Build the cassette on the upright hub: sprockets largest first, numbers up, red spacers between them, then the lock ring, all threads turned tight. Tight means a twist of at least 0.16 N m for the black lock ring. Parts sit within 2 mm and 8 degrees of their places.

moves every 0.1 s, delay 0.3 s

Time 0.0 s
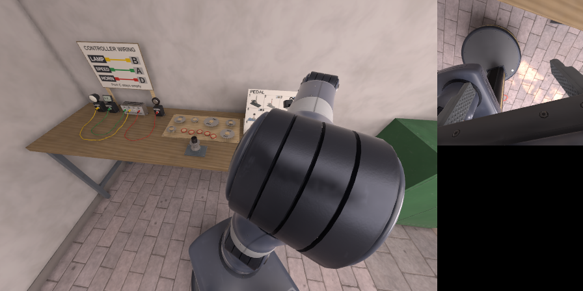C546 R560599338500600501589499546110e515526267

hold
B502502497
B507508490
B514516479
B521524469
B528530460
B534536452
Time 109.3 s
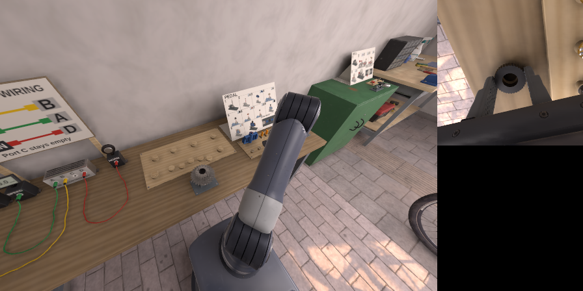C546 R579671390500600501446499584041e551555334

R482478491500493500500
R469474487500489500500
R459474482500486500500
R454477480500485500500
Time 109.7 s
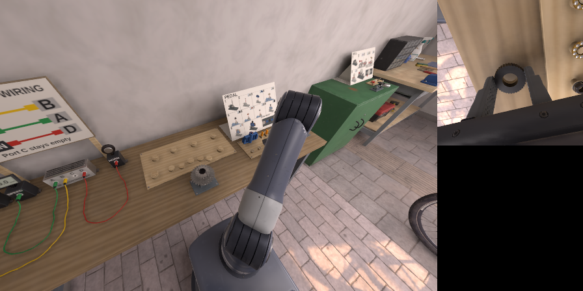C546 R578667389500600501444499583041e549553332

R452479480500486501500
R451481480500486501500
R451482479500485500500
R451483479499485500500
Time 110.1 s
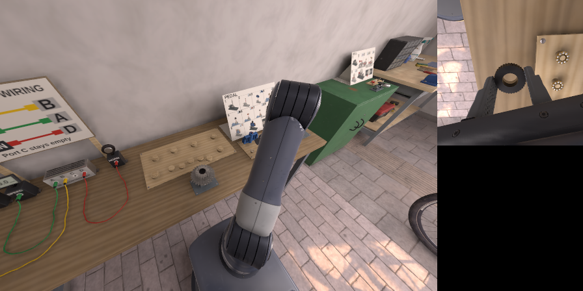C546 R562656382500600501429499571041e539542322

R451484479499485501500
R451485479500485501500
R451486479500486500500
R451488480500486500500
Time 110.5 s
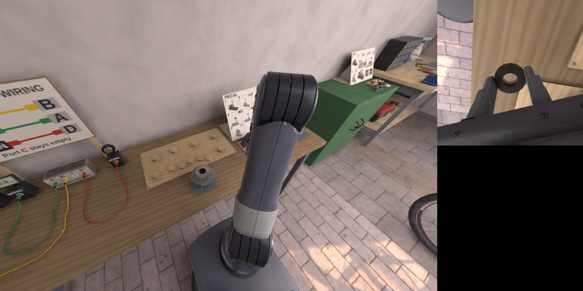C546 R540648374500600501416500554041e528534311

R450489480500486501500
R449489479499485501500
R450490480499485501500
R450492480500485501500
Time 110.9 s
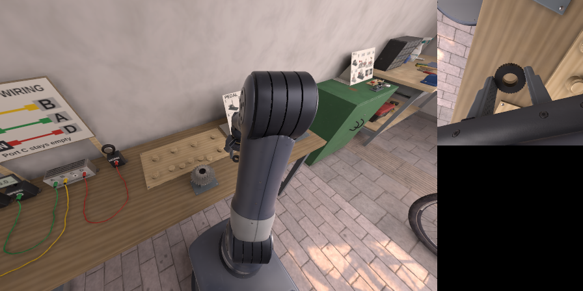C546 R519642364501600501406500534041e520529299

R451495480500486501500
R455499482500488500500
R463503485500490500500
R476506490499492501500
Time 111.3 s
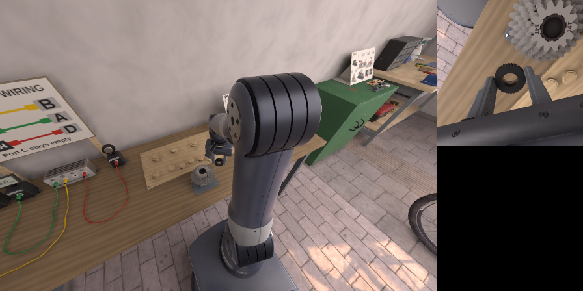C546 R497638355500600501401500512041e515528291

R488508495499495501500
R495506499
hold
hold
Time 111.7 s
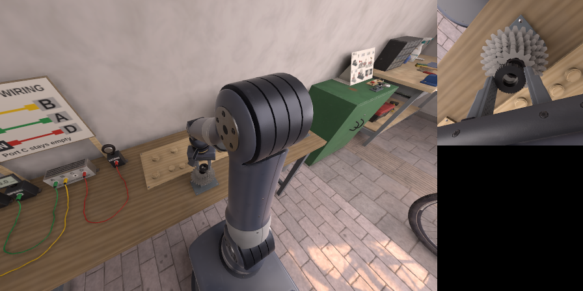C546 R481639349500600501400500496041e512528290

hold
hold
hold
R502500501
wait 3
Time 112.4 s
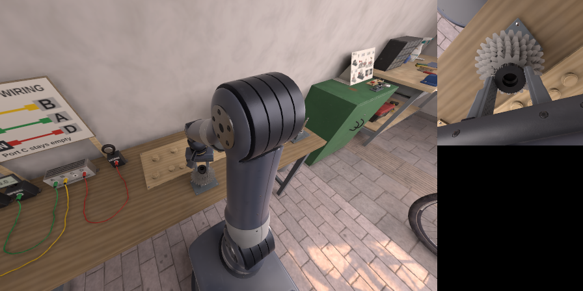C546 R480641348500600500400500494041e511528291

R500502500
R500505500
R501505500
R501504499501504500500
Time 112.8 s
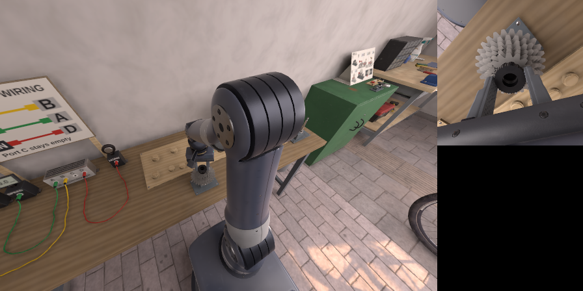C546 R480641349500600500400500494041e511528291

R500502499501522500500
R500501500500542500500
R500501500499551500500
R500501499500553500500
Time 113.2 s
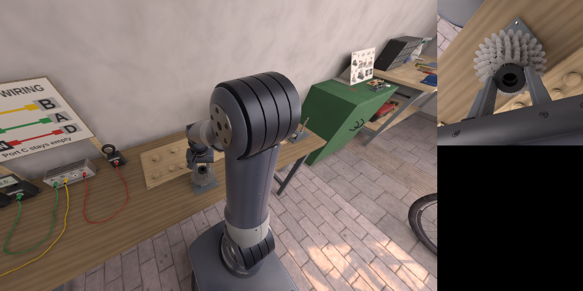C546 R480643349500600501400500501041e511528292

R500501499500554500500
R500501499500554500500
R500501499500554500500
R500501500500553501500
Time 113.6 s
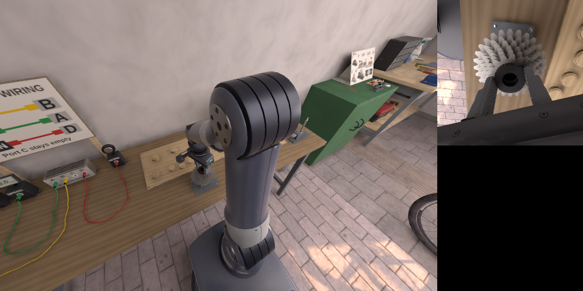C546 R480643349500600501427499568041e510528292

R500501500500554501500
R500501500500554500500
R500501500500554500500
R500501500500554500500
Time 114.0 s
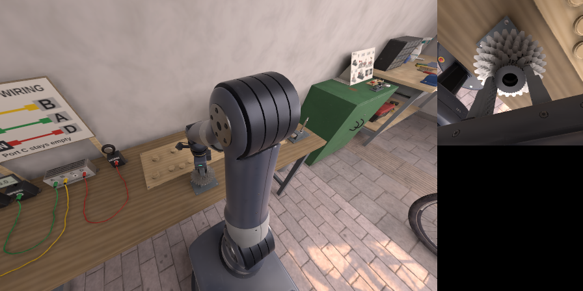C546 R480643349500600501498499600041e510528293

R500501500500553500500
R500501500500553500500
R500501500500554500500
R500501500501554500500
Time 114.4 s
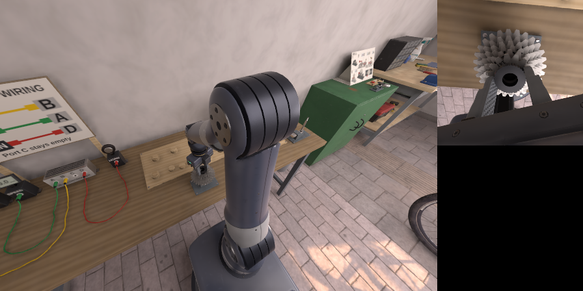C546 R480643349500600500571500571041e510528293

R500501500501553500500
R500501500500554500500
R500501500500554500500
R500501500500553500500
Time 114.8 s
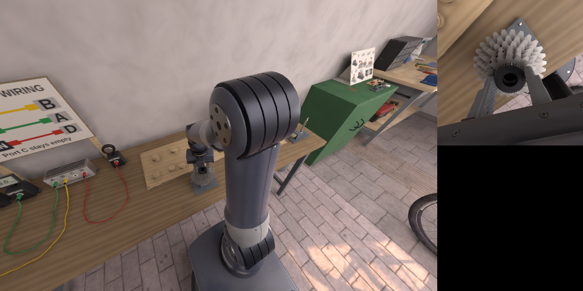C546 R480643348500600501600500499041e510528293

R500501500500553500500
R500501500500554500500
R500501500500554500500
R500501500500554500500
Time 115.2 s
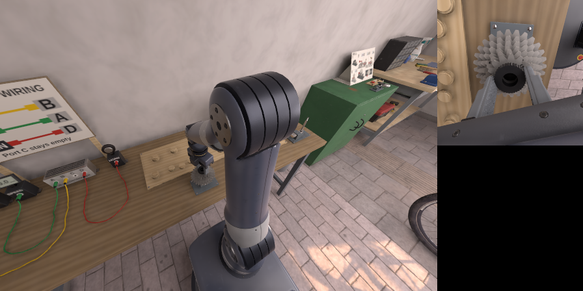C546 R480643348500600501569501428041e510528293

R501501500500553500500
R501501500500554500500
R501501500500554500500
R501501500500550500500
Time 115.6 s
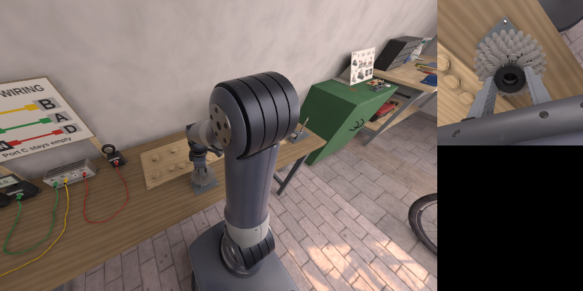C546 R480643349500600501497501400041e510528293

R501501500500532500500
hold
R501501500500502500500
hold
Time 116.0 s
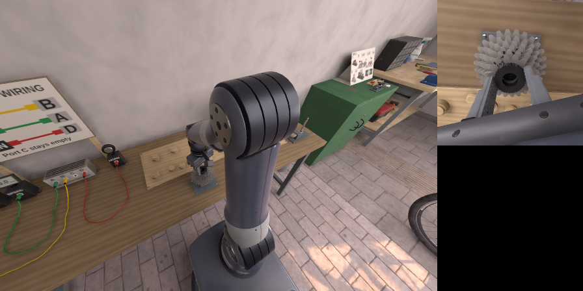C546 R480643349499600501430500428041e510528293

R501500500500500500500
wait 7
R501500500500500500510
R501500500500500500508
hold
R500500500500493500500
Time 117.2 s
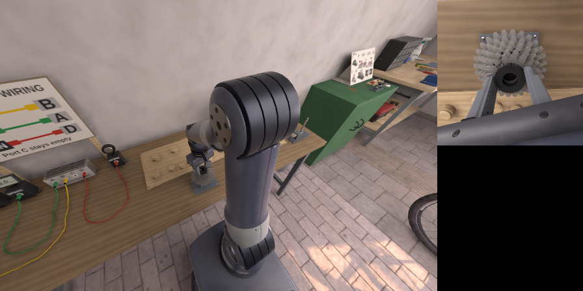C546 R480643349499600501427500431041e511528293

R500501500500482500500
R500501500500475500500
R501500500500472500500
R501499500500464500500
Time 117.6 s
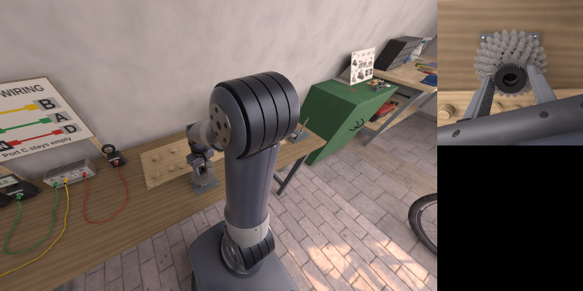C546 R480643349500600501430500428049e510528293

R500499500500454500500
R500500500500448501500
R501500499500446501500
R501500499500444500500
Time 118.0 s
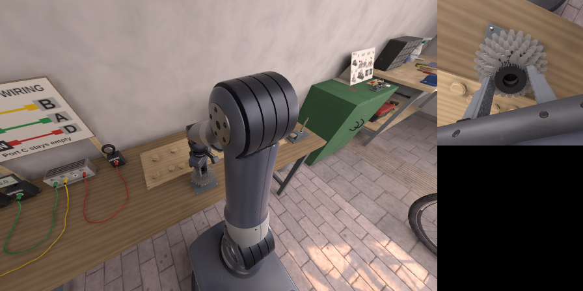C546 R480644349500600501461500408049e510528293

R500499500500444500500
R500499500500445500500
R501500500500445500500
R501500500500444500500
